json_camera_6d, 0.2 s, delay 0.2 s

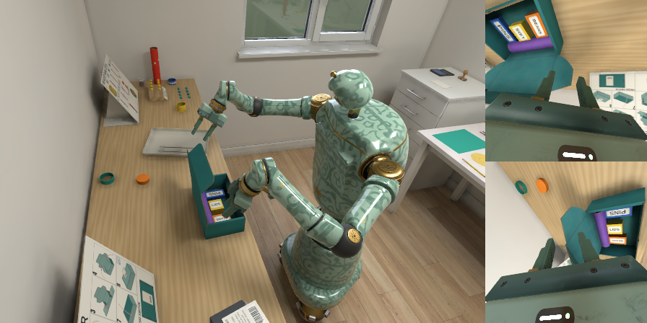R -174 -109 1254, -54 82 20, 81 44 40, 45. L -48 151 999, -52 58 62, -15 65 -74, 42. Base. Camera 972, 6 -78 -62
{"right": {"position": [-0.174, -0.109, 1.254], "rotation": [-0.236, -0.375, 0.897, 0.805, 0.441, 0.396], "gripper": 0.045}, "left": {"position": [-0.048, 0.151, 0.999], "rotation": [0.839, 0.484, 0.250, -0.155, 0.652, -0.742], "gripper": 0.042}, "base": [0.000, 0.000, 0.000]}

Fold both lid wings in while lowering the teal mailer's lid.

{"right": {"position": [-0.208, -0.096, 1.267], "rotation": [-0.056, -0.156, 0.986, 0.979, 0.184, 0.085], "gripper": 0.048}, "left": {"position": [-0.090, 0.154, 0.985], "rotation": [0.653, 0.757, -0.030, -0.630, 0.521, -0.576], "gripper": 0.050}, "base": [0.000, 0.000, 0.000]}
